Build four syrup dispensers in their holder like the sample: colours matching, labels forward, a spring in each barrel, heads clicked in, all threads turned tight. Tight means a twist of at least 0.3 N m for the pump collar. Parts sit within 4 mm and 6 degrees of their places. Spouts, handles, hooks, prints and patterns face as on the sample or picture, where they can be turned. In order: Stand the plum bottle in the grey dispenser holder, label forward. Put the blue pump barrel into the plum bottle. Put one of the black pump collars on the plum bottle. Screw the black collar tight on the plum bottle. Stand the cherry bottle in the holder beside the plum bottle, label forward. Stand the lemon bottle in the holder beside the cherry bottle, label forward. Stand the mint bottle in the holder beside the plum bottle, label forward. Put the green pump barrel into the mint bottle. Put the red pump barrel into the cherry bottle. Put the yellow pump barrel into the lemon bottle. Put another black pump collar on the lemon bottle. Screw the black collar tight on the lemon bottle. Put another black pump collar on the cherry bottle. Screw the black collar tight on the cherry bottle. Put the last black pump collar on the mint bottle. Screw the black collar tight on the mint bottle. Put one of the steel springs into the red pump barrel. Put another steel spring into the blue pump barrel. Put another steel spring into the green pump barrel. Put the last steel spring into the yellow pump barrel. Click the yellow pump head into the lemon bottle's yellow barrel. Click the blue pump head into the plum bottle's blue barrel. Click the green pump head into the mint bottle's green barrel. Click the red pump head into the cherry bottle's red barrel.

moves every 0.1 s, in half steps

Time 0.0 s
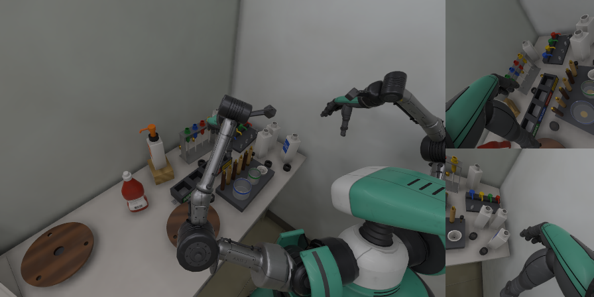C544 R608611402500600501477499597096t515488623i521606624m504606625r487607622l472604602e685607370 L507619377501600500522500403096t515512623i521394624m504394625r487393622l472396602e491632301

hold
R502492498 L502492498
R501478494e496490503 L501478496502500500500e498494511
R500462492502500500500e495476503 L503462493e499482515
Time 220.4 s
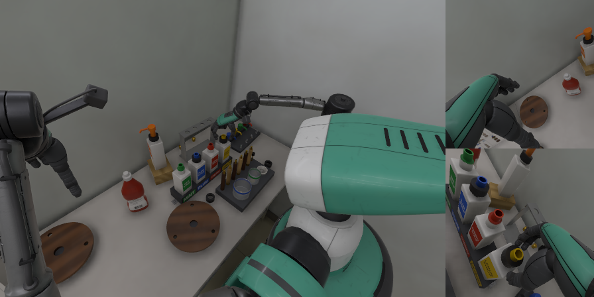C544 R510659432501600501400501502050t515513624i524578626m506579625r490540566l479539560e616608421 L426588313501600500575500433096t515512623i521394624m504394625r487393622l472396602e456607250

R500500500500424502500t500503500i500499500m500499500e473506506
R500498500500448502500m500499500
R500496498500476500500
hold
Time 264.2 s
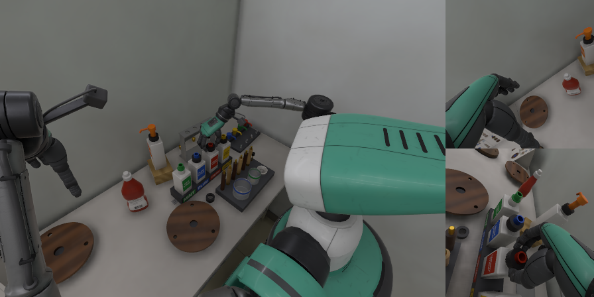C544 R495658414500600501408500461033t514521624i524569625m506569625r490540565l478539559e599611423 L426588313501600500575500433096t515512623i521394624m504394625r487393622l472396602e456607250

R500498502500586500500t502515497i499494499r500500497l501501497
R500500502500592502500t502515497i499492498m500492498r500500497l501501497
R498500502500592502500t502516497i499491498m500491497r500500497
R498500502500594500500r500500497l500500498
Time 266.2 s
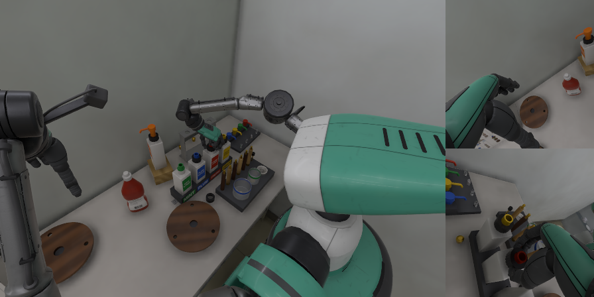C544 R496659414500600501600500505032t515521624i524568625m506568625r490542556l478542551e551596398 L426588313501600500575500433096t515512623i521394624m504394625r487393622l472396602e456607250

hold
R500498500500500500500
hold
hold
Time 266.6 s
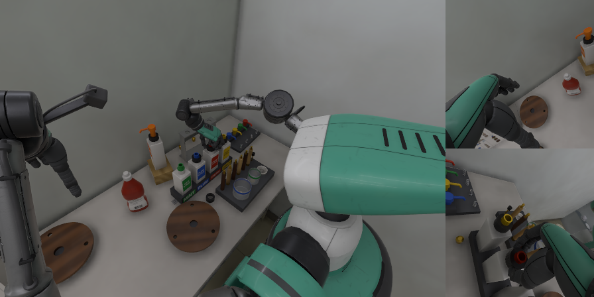C544 R496659414500600501600500505032t515521624i524568625m506568625r490542556l478542551e550595397 L426588314501600500575500433096t515512623i521394624m504394625r487393622l472396602e457607250

R502498500500496500500t503515497i499493498m500493498
R502500500500488500500t501507499i499497499m500497499
R502498500500466500500t499500500i500501500m500501500
R502498500500438500500t499499500
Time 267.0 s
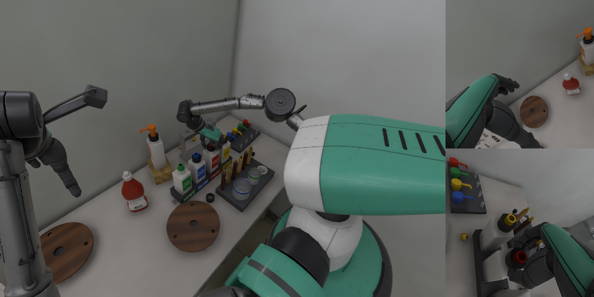C544 R496659414500600501597500523034t515520624i524570626m506569625r490542556l478542551e552594398 L426588313501600500575500433096t515512623i521394624m504394625r487393622l472396602e457607250

R500500500500412500500t499498500i500501500m500502500e532458508
R500500500498396500500t499498500i500502500m500502500
R502498500498390500500t499497500i500504500m500504500e559450518
R502500500500388500500t500495500i500507500m500507500r500500503l501498502
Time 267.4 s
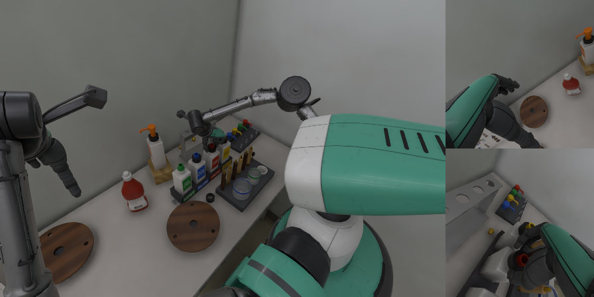C544 R496658414499600500555500584041t515517624i524573626m506573626r490542556l478542551e561584401 L426588313501600500575500433096t515512623i521394624m504394625r487393622l472396602e457607250

R502500502500388500500t500495500r500499504l500499503e580480541
R502500500500388500500t500498500m500503500r500500505l500498505
R500498500500388500500t500501500r500500504
R500500500500388500500t500503500r500500503
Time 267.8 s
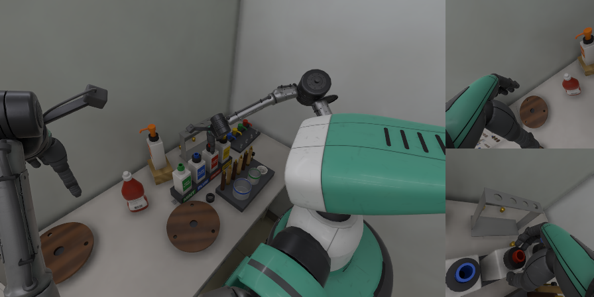C544 R496658415500600500476500597048t515514624i524577626m506578626r490542562l478540556e579582409 L426588313501600500575500433096t515512623i521394624m504394625r487393622l472396602e457607250

R500500500498388500500l501500502e602542550
R500500500498390500500r500500502
R500500502498396500500r500500502l500500502
R500500502498402502500l500500502
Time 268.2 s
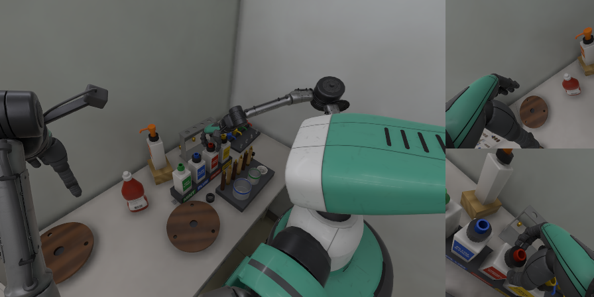C544 R496658414500600500414500551046t515516624i524577626m506578626r490542564l478539559e598591417 L426588314501600500575500433096t515512623i521394624m504394625r487393622l472396602e457607250

R500500502498408502500r500499501
R501502504498414500500r500499501
R498500502498416500500e508558517
R498500500498414500500r500499501e491580518
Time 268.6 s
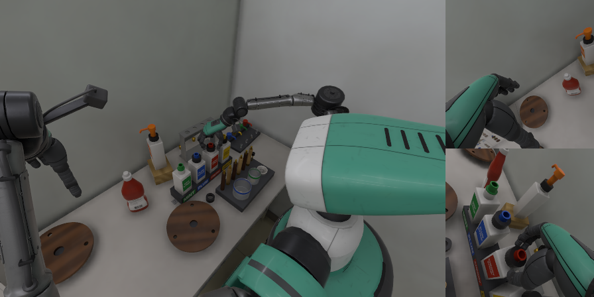C544 R496658415500600501401500490046t515516624i524577626m506578626r490541565l478539560e604601421 L426588313501600500575500433096t515512623i521394624m504394625r487393622l472396602e457607250

R500502502498410500500e475584515
R500502502498410500500
R498498500498418500500
R500500498500440500500
